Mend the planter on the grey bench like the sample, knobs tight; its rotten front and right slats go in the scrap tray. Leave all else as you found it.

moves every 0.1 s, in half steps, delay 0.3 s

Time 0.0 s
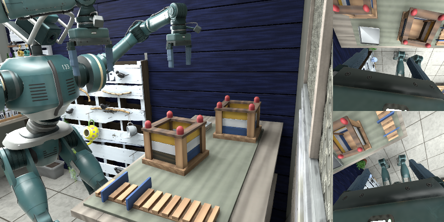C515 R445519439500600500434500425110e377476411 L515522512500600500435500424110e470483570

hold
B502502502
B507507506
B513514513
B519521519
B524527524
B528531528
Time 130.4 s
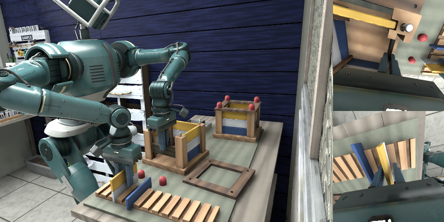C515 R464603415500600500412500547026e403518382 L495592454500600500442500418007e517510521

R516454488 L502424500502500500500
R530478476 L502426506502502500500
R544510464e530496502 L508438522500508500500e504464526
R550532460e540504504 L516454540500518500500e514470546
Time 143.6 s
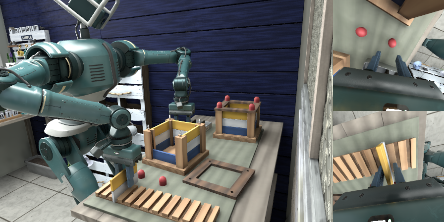C515 R464603415500600500412500547026e404518383 L516598517500600500407500536043e523517587

hold
hold
hold
hold
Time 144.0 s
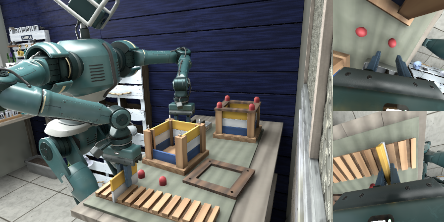C515 R464603415500600500412500547011e404518383 L516598517500600500407500536043e523517587

hold
R500490500
R502476502500498500500
R510454512500488500500
R522438526500472500500
R538426548500448502500e552462508
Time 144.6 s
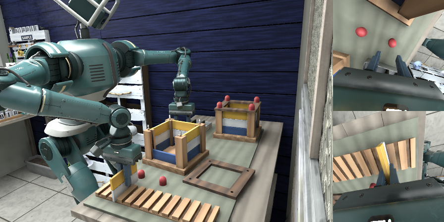C515 R464602415500600500412500547008e403518383 L516598517500600500407500536043e523517587

R552420566498428502500
R562418578498418500500
R566418582500412500500
R566420584500410500500
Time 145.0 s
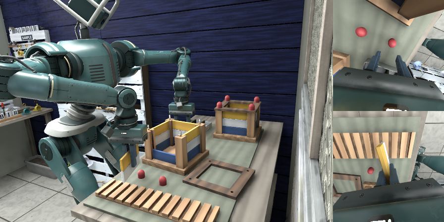C515 R470588423500600500402500520008e408513383 L516598517500600500407500536043e523517587

R566428582500412500500
R562444576500418500500e580472548
R552462566502428500500e566478546
R536480546502450500500e544492532
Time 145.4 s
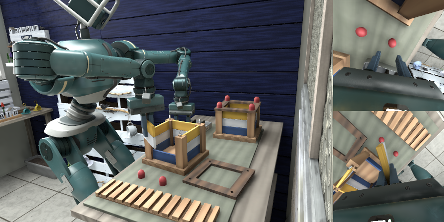C515 R483573438500600499407500464008e427504389 L516598517500600500407500536043e523517587

R520494526500472500500
R510502510500488500500
hold
R500500500
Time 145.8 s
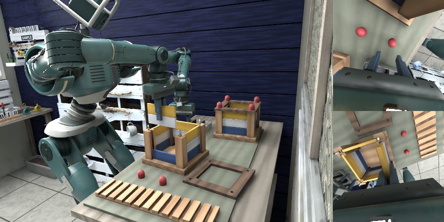C515 R494563453500600500439500421008e442500399 L516598517500600500407500536043e523518587

hold
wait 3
R500508500
R500518500
R498528500
